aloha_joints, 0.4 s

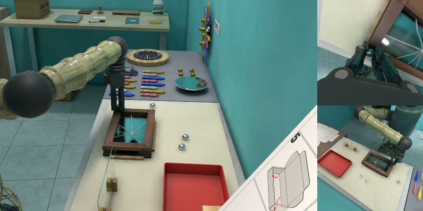R joints 111 17 82 95 -71 -86 -115, 699 117 81, 1 0 -100, 19 -98 0, 20. Torso joints 407. Base. Camera 866 -1093 694, 0 89 -45, 100 2 3
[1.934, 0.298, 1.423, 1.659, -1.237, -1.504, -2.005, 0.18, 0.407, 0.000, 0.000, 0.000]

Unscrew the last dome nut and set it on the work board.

[1.953, 0.293, 1.399, 1.657, -1.220, -1.488, -1.773, 0.28, 0.406, 0.000, 0.000, 0.000]
